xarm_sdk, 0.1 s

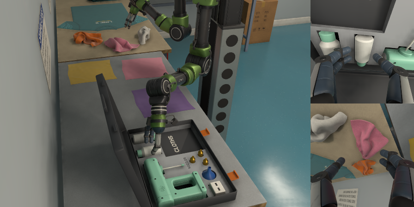R 288 -540 182, 27 -28 -92, 51 85 -11, 83, tips 0 -51 146, 12 49 147, -12 49 147. L 376 538 56, 22 1 -98, -5 100 0, 50, tips 0 34 145, 12 -35 147, -12 -33 147. Base. Camera 563 1454 884, -18 -81 -56, -98 22 0
right.set_servo_cartesian([288.4, -540.2, 181.6, -173.1, 21.9, 151.5])
right.set_gripper_position(562)
right.move_thumb(0.0, -51.0, 145.8)
right.move_index(11.5, 49.5, 146.9)
right.move_middle(-11.5, 49.5, 146.9)
left.set_servo_cartesian([376.3, 537.8, 56.5, 179.9, 12.7, -177.1])
left.set_gripper_position(340)
left.move_thumb(0.0, 33.8, 145.3)
left.move_index(11.5, -34.6, 147.1)
left.move_middle(-11.5, -32.7, 146.6)
base.move(0.0, 0.0, 0.0)

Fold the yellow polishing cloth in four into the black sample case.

right.set_servo_cartesian([301.5, -531.3, 177.5, -180.5, 26.6, 139.4])
right.set_gripper_position(429)
right.move_thumb(0.0, -39.9, 145.8)
right.move_index(11.5, 38.4, 146.9)
right.move_middle(-11.5, 38.5, 146.9)
left.set_servo_cartesian([377.4, 529.7, 72.9, 179.9, 12.6, -178.1])
left.move_thumb(0.0, 34.6, 145.3)
left.move_index(11.5, -33.1, 147.1)
left.move_middle(-11.5, -32.3, 145.9)
